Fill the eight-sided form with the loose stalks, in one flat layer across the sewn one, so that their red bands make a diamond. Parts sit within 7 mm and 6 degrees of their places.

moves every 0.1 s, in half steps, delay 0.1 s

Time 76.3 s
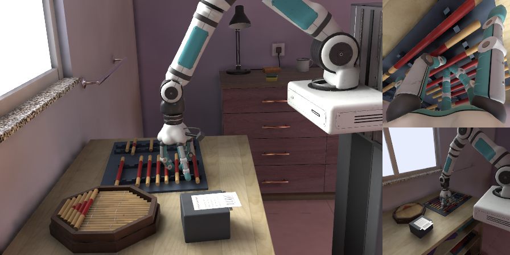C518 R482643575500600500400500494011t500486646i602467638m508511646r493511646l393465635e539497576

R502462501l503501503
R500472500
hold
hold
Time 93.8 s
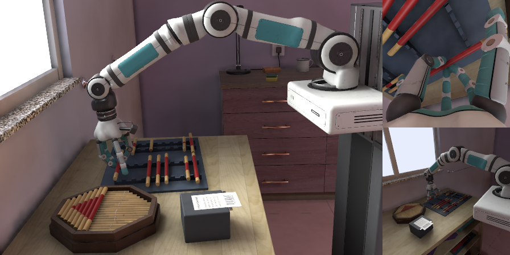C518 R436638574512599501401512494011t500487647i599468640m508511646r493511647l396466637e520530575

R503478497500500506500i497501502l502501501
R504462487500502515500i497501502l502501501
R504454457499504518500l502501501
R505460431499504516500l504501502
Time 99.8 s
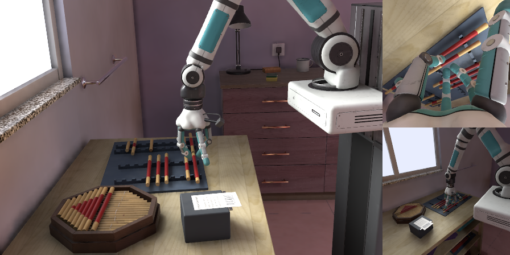C518 R496634577497600499400497495018t500483647i609465633m510513646r490514647l391465633e552485577

R501506502501500498500
Rl496499496
hold
R502500501
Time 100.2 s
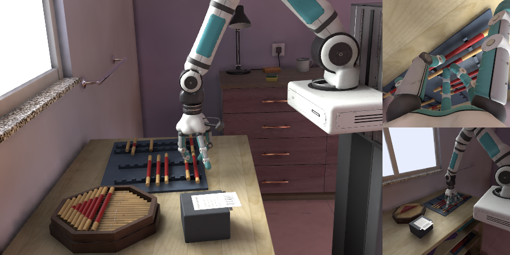C518 R497637578500600500400500495018t500483647i609465633m510513646r490514647l391465633e550487578

R500512500
R500524500
R502526501
R502522501
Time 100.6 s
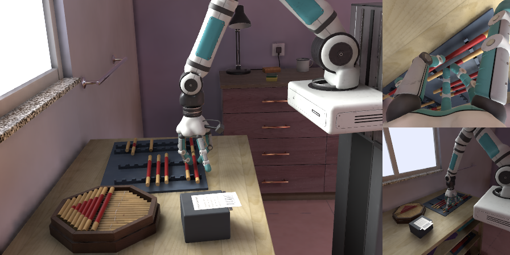C518 R497640578500600500400500495018t500483647i609465633m510513646r490514647l391465633e547489577

R502514501
R501508502
hold
hold
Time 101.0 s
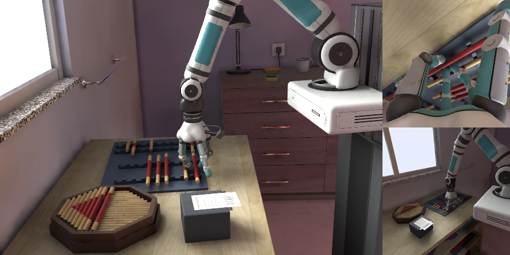C518 R497644578500600500400500495018t500483647i609465633m510513646r490514647l391465633e545491577

Rt500502500r501498500
Rt500505500m498497501r503496500
hold
Rt500502500m499498500r501498500
Rt500503498i503499497m498498498r501497498l497499497
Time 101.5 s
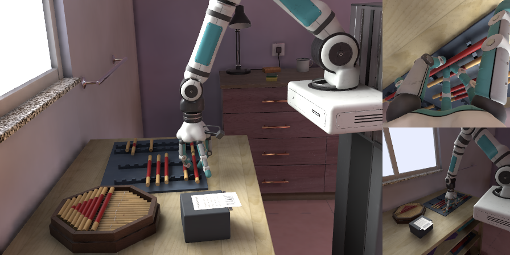C518 R497644578500600500400500495013t500486647i609465633m509512647r492512647l391465633e545491578

R502500501t500505497i499500500m498497497r502496497l501500500
R502498501t500507497i497501502m497496498r503495498l503501502
R502492501t500506497i497501503m498497498l503501503
R502484501i499500501r502496498l501500501
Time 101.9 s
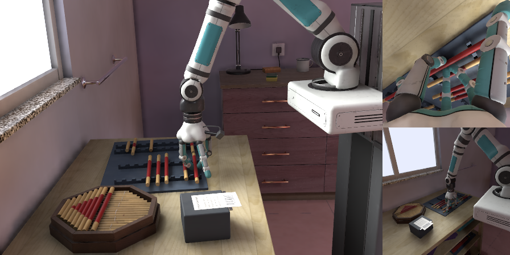C518 R497644578500600500400500495011t500487647i606466636m508511646r492511646l394466636e545491578

R502472501l500499500
R502462501i499500500m499497498l501500500
R502472501
hold
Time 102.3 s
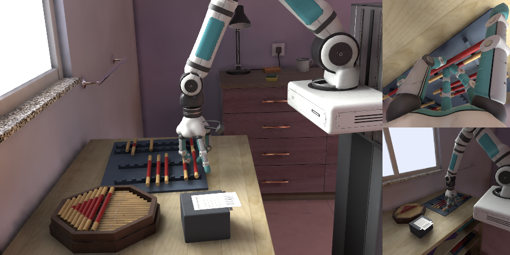C518 R497638577500600500400500495010t500487646i604466637m507511646r493511647l396466637e549488577

Ri496501503m500497499l504502503
R501498502i494502504l506502504
R502494501
R497478495501500504500i498501501r502495498l503501502
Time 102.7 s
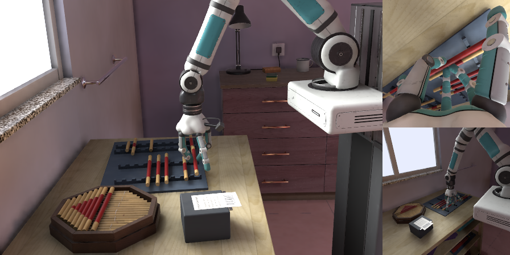C518 R497637577500600500400500495010t500487646i600467639m508511646r493511647l400467639e549487577

R490460485502502509500i498501501l502501501
R472456459501502513500
R455464433499502512500
R441478416499502510500
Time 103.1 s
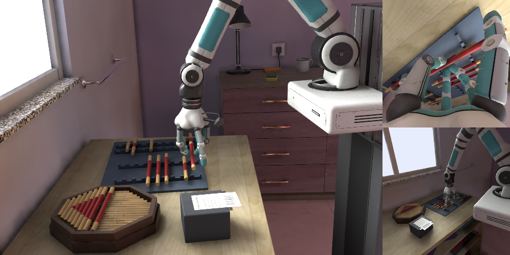C518 R494631573494600500400494496010t500487646i597469641m508511646r493511647l404469642e554484575

R438490411501502511500
R438496411501502513500
R438498411499502512500
R438498411499502512500
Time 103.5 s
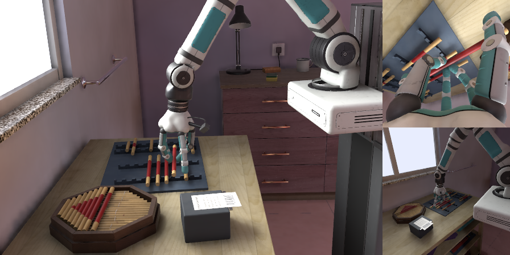C518 R480628555486599501401486497010t500487646i596469641m508511646r493511647l404469642e551486566

R438498411499502512500
R438498411498502514500
R438498411498502514500i499500500m500497499r501494497l501500500
R438498411499502512500
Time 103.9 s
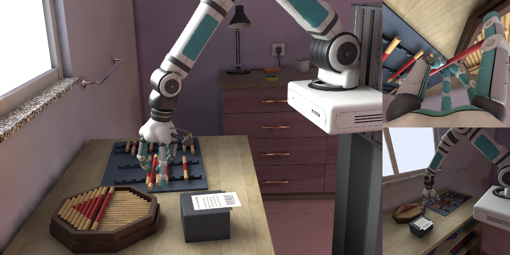C518 R466628535478598501402478499010t500487646i596469641m508511646r493511647l404469642e546493557

R437500413499502512500
R437502413501502513500
R439506416501502513500
R446516428499502512500
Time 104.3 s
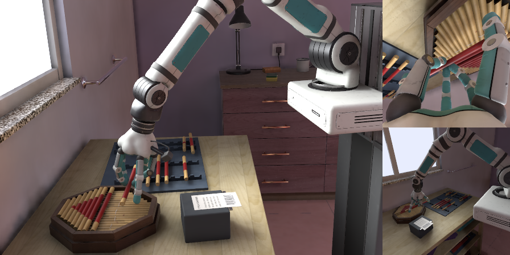C518 R452628516470595502405470500010t500487647i595469642m508511646r493510647l405469642e541502548

R455526446499502512500
R473526471
R488520490499500504500
R498510501
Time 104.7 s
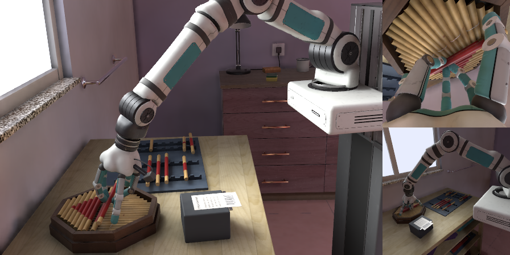C518 R442633504464593503407464502010t500487647i595469642m508511646r493510647l405469642e537513540

hold
hold
hold
R501500504t500504498m501498500r501496498
R499504504t500501499m500499500r500499499
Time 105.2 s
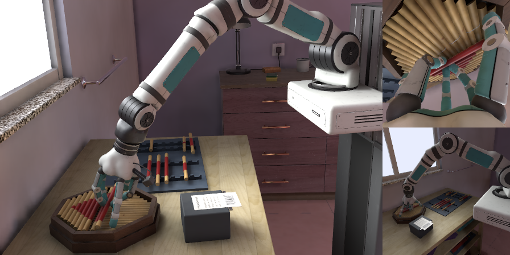C518 R441635503463593502407463502010t500487647i595469642m508511646r493510647l405469642e536514540

Rt500499500m500501500r500501500
hold
R498496501t500499500m501501500r499501500
R493496502m501501500
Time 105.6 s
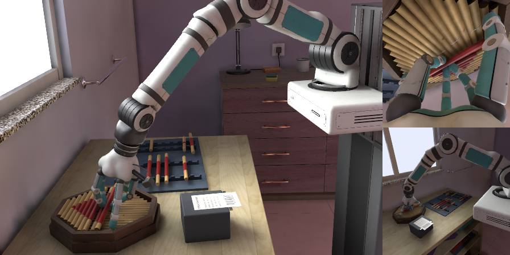C518 R441636503463593502407463502012t500486647i595469642m508512646r492512647l405469642e535515540

R491498504t500497500m502503500r498502500
R491498504t500495500i506498497m503504500r497504500l494498497
R491496502t500496500i511496493m502503500l490497494
R493496502i513496491l489496492
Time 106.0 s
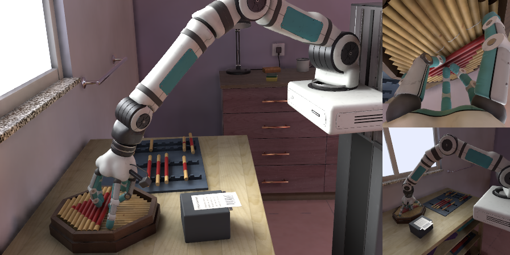C518 R439636504463593502407463502017t500483647i596469641m510514646r491513647l404469641e535516540

Ri511497492l489496491
R502494501i508498494l491497493
R504486501l494498496
R507478506t500502500i502499498m500499500r501498500l496499497
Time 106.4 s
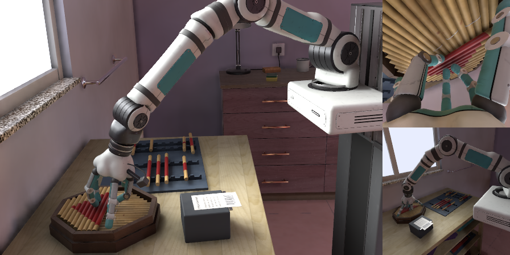C518 R438635504463593502407463502022t500481647i611464631m511516646r489516647l391464632e534517540

R513470527499500498500t500503499r501498499l499500499
R522466548499498496500t500505497i499500501m498497498r502496498l502501502
R531472571499498496500t500501500i501500499m499499500r500499500l499500499
R541482589500498494500t500502499m499499499r501498499l501500500
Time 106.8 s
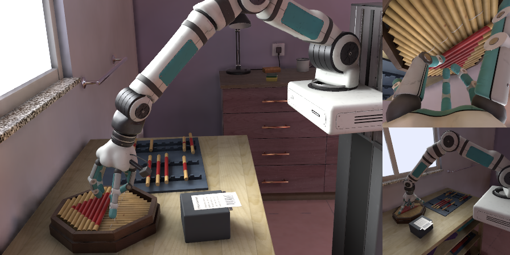C518 R440630508464593502407464501018t500484646i612464630m511515646r490514646l388464630e537510544

R545490596500498494500t500503499i498501502m499498499r502498499l503501502
R545494598500498494500t500499501i502499498m500500501r500501501l499500498
R545498598500498492500t500499500i502499498m500500501r500501500
R545498596500498492500t500502499i500499500m499499499r501499499l497499497
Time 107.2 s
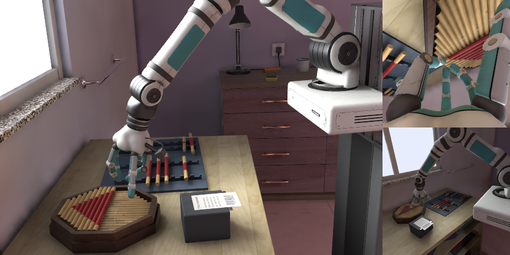C518 R449628528468595501405468500014t500486645i610464632m509513645r491512645l393465635e541500554

R545498596502498494500t500498501i502499498m500500501r499501501l493498493
R545498596502498494500
R545498598500498492500i502500498m501501501
R543498598500498492500l496498496
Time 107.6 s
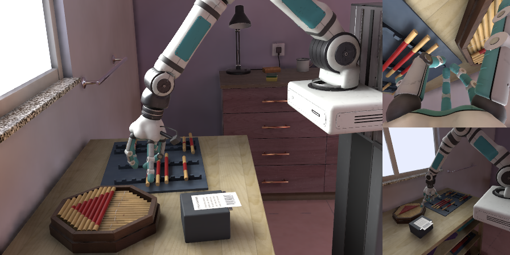C518 R459628548472596501404472498017t500484646i612463630m510513646r490513646l391465633e544493563

R545502598500498494500l496498496
R544508594500498494500
R542520587500498494500
R535532575500496494500
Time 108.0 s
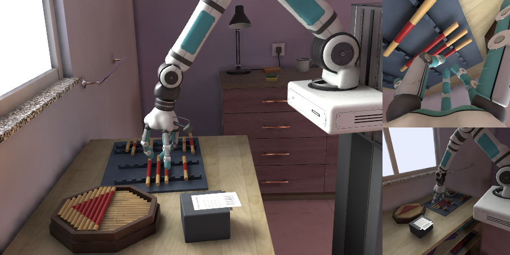C518 R469629568477597500403477497018t500483647i613464629m510514646r490514647l389464631e547489573

R522538548500496492500
R510536522
R505522506501500496500
R502506501
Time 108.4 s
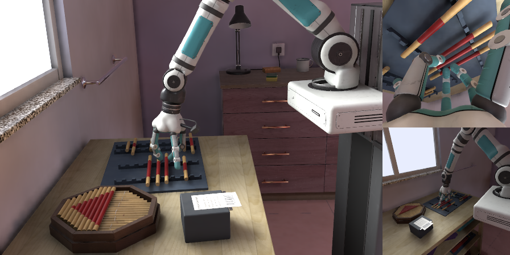C518 R473636579482598499402482495018t500483647i613463629m510514646r490514647l389463630e544492579

hold
R502498501
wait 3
R500498500
hold
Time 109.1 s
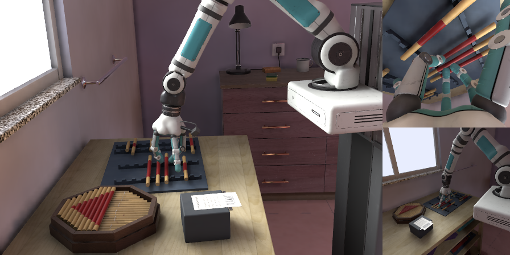C518 R473637579483598499402483495018t500483647i613463629m510514646r490514647l389463630e543492578

hold
hold
R502512501
R504526501
R502528501
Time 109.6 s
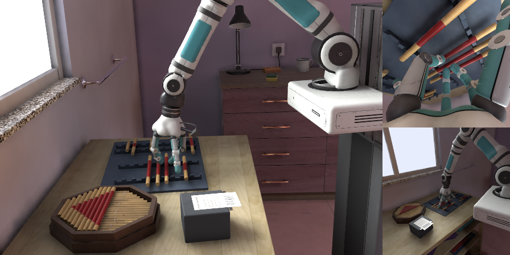C518 R473638579483598499402483495018t500483647i613463629m510514646r490514647l389463630e543493578

R501520502
R501512502
R502508501
hold
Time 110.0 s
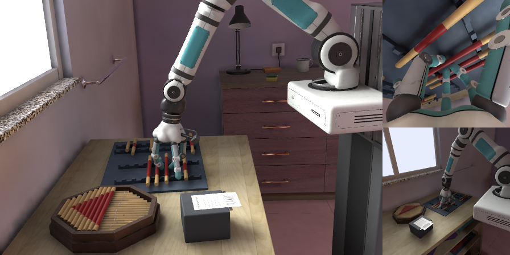C518 R473644579483598499402483495018t500483647i613463629m510514646r490514647l389463630e540496579

R502500501
hold
Rt500504500m498498500r502497500l499500499
Rt500505500m497497500r503496500
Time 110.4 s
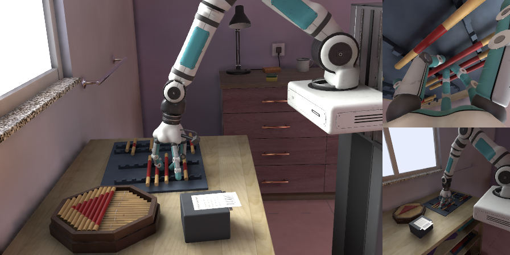C518 R474644579483598499402483495018t500483647i613463629m510514646r490514647l389463630e539496578

hold
Rt500502498i499500501m499499499r501498498
Rt500504497i495502505m499498498r502497497l501500501
Ri494502505l503501503
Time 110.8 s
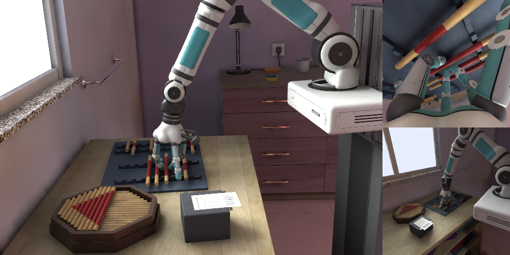C518 R474644579483598499402483495012t500486647i613463629m508512646r492511647l390464632e539496578

R502496501t500506498i494502505m498497499r503496499l505502504
R502490501i494502505r502496499l505502504
R502478501i494502505
R501464502i494502505m498496498l505502504
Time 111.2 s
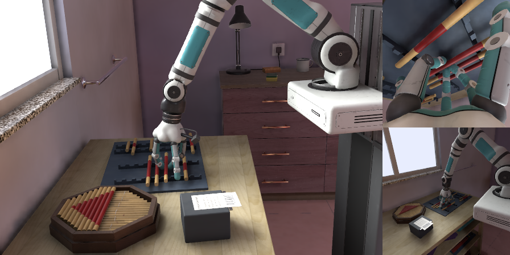C518 R474643579483598499402483495011t500487647i606466635m508511646r492511647l395466636e540496578

R501464502
R502480501i498500501r502495497l504501503
R502494501i501500499l502500501
hold
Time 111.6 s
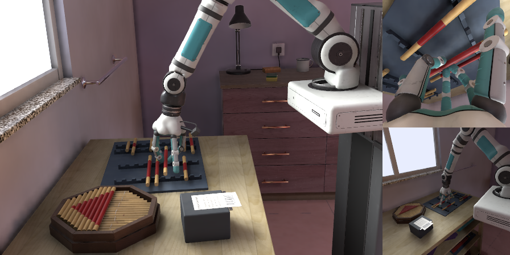C518 R474637579483598499402483495011t500487647i601467639m507511646r492511647l399467639e543492578

Ri499500501m499497498r502496498
R502492501504486501500i497501502l502501501
R500480500507460504500
R498470491511444505500i501500499l503501502
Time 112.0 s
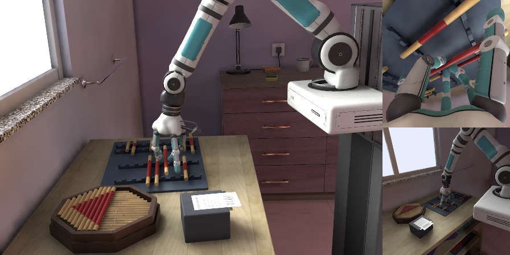C518 R473637579482598500402482487011t500487647i600468640m507511646r492511647l401468640e544492578

R495466480513438504500i500500499l503501502
R488468463513438504500i499500500
R481474451513438504500
R477482441513438504500i496501502
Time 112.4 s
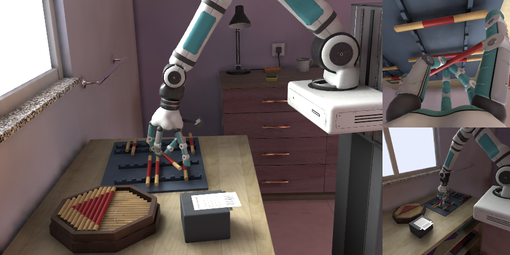C518 R471630573479598500419483443011t500487647i599468640m507511646r492511647l404469642e547489576

R478488438513440504500
R477492435515440506500
R477496435515438506500
R476498437515438504500
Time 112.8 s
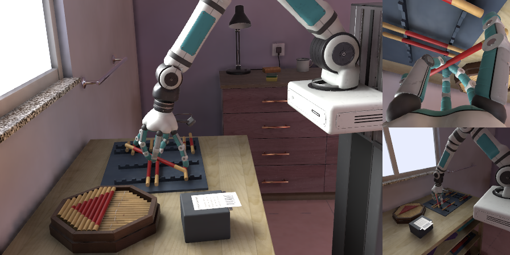C518 R466628559476597501454489412011t500487647i596469642m507511646r492511647l404469642e547489570

R478498438516440502500
R476498437517440505500
R477498435517440505500
R477498435517440505500
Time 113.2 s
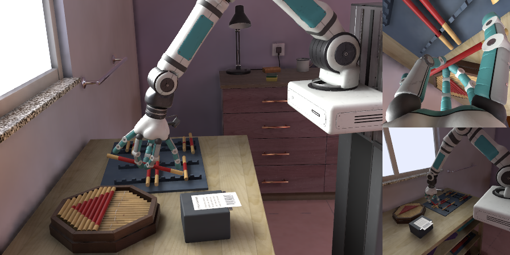C518 R460628546473596501498501400011t500487647i595469642m507511646r492511647l404469642e545492563

R476498437517440505500
R478498440518440503500
R476498437518440503500
R476498437519440506500
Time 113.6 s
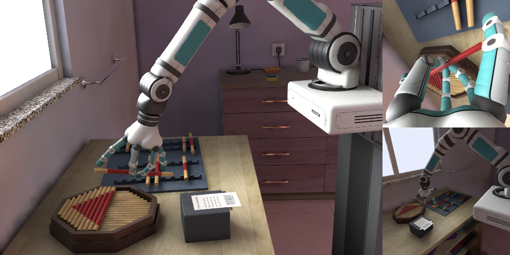C518 R455628532470595502541514410011t500487647i595469642m507511646r492511647l404469642e543496556

R476498437519440506500
R476500437520440504500t500505497m500497499
R476500437522442504500
R478504440522442504500
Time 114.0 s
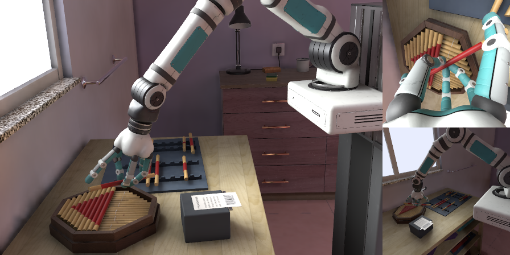C518 R449629518467594502575528440011t500487647i595469642m508511646r492511647l404469642e541501549

R477510441522440504500
R479516450522442504500
R481520463522444504500
R486522477516458502500
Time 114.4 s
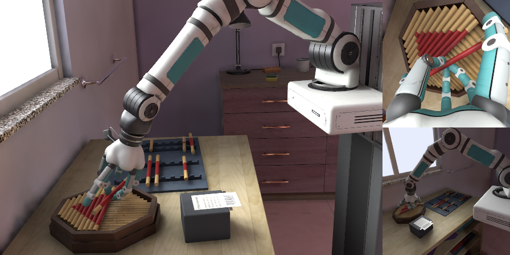C518 R444631505463593503591536482011t500487647i595469642m508511646r492511647l404469642e538509542

R493522490508480502500
R496516499r501495498
R499506502
hold
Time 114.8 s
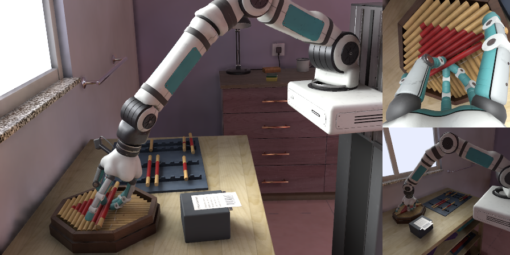C518 R442636503462592503592538498011t500487647i595469642m508511646r492511647l404469642e536514540

hold
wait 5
R503500503t500503499m500498500r501497499
R503502503t500499500m500499500r500499500
Rm500501500r500501500
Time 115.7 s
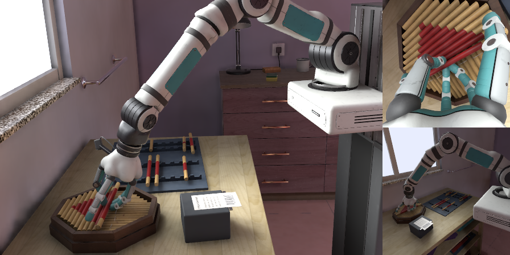C518 R442636503462592503592538497011t500486647i595469642m508511646r492511647l404469642e536514540

Rm501501500r499501500
R499498502t500500499
R497498503t500499500m502502500r499501500
R499496502501500498500t500495500m503504500r497503500
